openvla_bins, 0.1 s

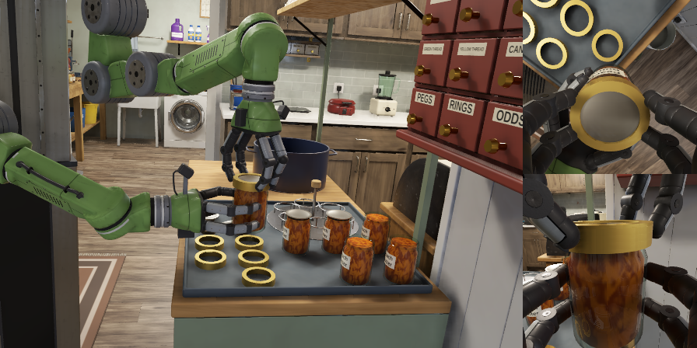R -26 68 853, 96 -1 27, 27 27 -92, 61, tips 18 -41 146, 18 36 146, -18 36 146, -18 -41 146. L -18 7 840, -8 96 27, 74 24 -63, 56, tips 19 36 146, 18 -36 146, -18 -36 146, -18 36 146. Base. Camera 485, 7 -96 -27

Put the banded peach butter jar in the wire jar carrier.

128 128 128 128 128 128 93 128 128 128 128 128 128 128 128 128 128 128 128 128 129 128 127 142 131 83 128 128 128 128 128 128 128 128 128 128 128 128 128 128 128
